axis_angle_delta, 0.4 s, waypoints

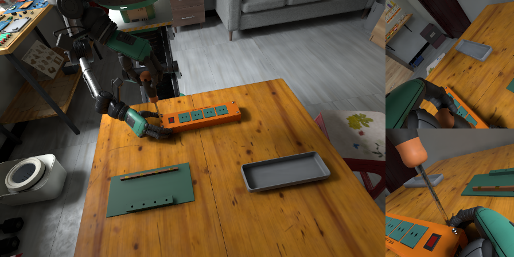R 468 48 704, -20 81 -55, 97 24 0, 68, tips 16 6 124, 24 90 125, 7 89 125, -10 43 56, -22 42 51. L 495 43 913, -3 5 -100, -28 -96 -4, 24, tips 14 -27 124, 23 -65 125, 6 -67 126, -10 -43 56, -21 -38 54. Base. Camera 961 143 1237, -64 0 -77, 13 99 -10

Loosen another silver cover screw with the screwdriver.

right position: 0.0 0.0 0.0; rotation: 0.09 0.63 0.77 0.1; gripper: 5.3; thumb: 0.3 2.9 -0.3; index: -0.1 -1.6 0.0; middle: -0.1 -1.6 -0.2; ring: 0.0 -0.1 0.0; little: 0.1 0.0 0.0
left position: -1.3 -0.2 0.4; rotation: -0.01 0.01 -1.00 51.7; gripper: 0.9; thumb: 0.3 -2.7 -0.9; index: -0.2 1.2 -0.4; middle: -0.1 1.5 -0.6; ring: 0.0 0.0 -0.1; little: 0.1 0.0 0.0
base: 0.0 0.0 0.0
